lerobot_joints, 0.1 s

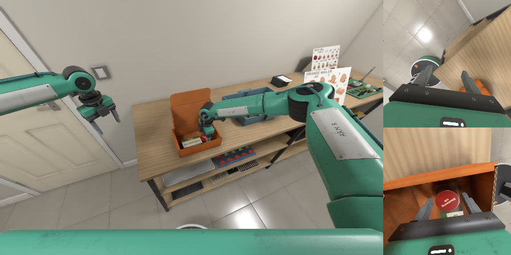R joints 93 18 -120 81 -82 62 -49, 639 -81 888, 0 -1 -100, -94 -34 1, 75. L joints 111 64 -109 110 99 -87 102, 535 364 1098, -1 0 -100, 85 -53 0, 75. Torso joints 704. Base. Head 0 46. Camera 137 2 1496, 70 0 -72, 0 -100 0
{"right_j1.pos": 92.6, "right_j2.pos": 17.9, "right_j3.pos": -119.9, "right_j4.pos": 80.9, "right_j5.pos": -82.4, "right_j6.pos": 62.0, "right_j7.pos": -49.2, "right_grip.pos": 68, "left_j1.pos": 111.0, "left_j2.pos": 64.4, "left_j3.pos": -109.2, "left_j4.pos": 109.6, "left_j5.pos": 98.5, "left_j6.pos": -87.0, "left_j7.pos": 101.6, "left_grip.pos": 69, "t1.pos": 704.0, "forward.pos": 0.0, "left.pos": 0.0, "turn_left.pos": 0.0, "pan.pos": -0.1, "tilt.pos": 45.7}

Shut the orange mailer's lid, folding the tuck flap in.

{"right_j1.pos": 95.1, "right_j2.pos": 18.3, "right_j3.pos": -120.0, "right_j4.pos": 82.5, "right_j5.pos": -80.8, "right_j6.pos": 62.8, "right_j7.pos": -48.9, "right_grip.pos": 68, "left_j1.pos": 113.0, "left_j2.pos": 56.9, "left_j3.pos": -108.0, "left_j4.pos": 104.9, "left_j5.pos": 102.1, "left_j6.pos": -88.0, "left_j7.pos": 84.5, "left_grip.pos": 69, "t1.pos": 704.1, "forward.pos": 0.0, "left.pos": 0.0, "turn_left.pos": 0.0, "pan.pos": -0.1, "tilt.pos": 45.7}
